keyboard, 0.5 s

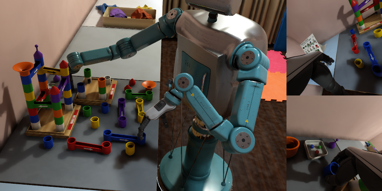R -366 889 1373, 0 100 -1, -44 1 90, 35, tips 15 19 124, 21 70 126, 4 67 125. L 71 746 853, 0 100 0, 86 0 51, 96, tips 15 12 123, 21 -106 124, 4 -106 125. Base. Camera 1663, 2 57 82, 100 -4 0

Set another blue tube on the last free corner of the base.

R> d3 r56 s1 q3 x17 thumb 1 7 0 index -1 -6 -1 middle 1 -1 -1
